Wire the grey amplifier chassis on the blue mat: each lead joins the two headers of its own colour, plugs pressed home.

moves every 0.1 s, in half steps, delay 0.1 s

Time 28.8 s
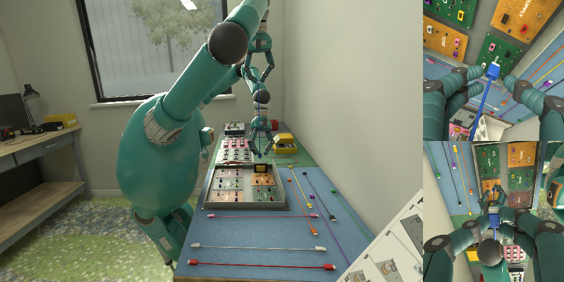C516 R548508464502599514402500517009t500487646i512514647m488513646e515484398 L552582482490591461596519519022t500520645i512481646m488481646e548497571

L500502500t500499500i500501500m500501500
Lt500502501i500499501m500499501
Lt500498502i500503501m500503501
hold
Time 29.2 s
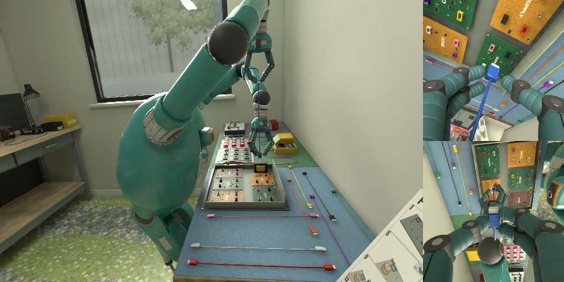C516 R548508464502599514402500517009t500487646i512514647m488513646e515484398 L552583481490591461596519519020t500519645i512482646m488482646e548497571

Lt500495500i500505500m500505500
Lt500494500i500506500m500506500
Lt500494500i500506500m500505500
Lt500497500i500503500m500505500
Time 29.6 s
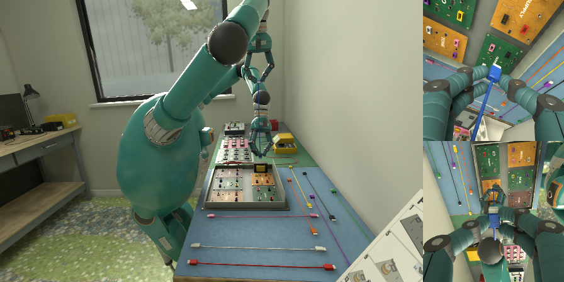C516 R548508464502599514402500517009t500487646i512514647m488513646e515484398 L552583481490591461596519519010t500514646i512487647m488487647e548497571

Lt500500499i500501499m500506500
Lm500506500
Lt500497499i500504499m500501500
Lt500492497i500507498m500502498
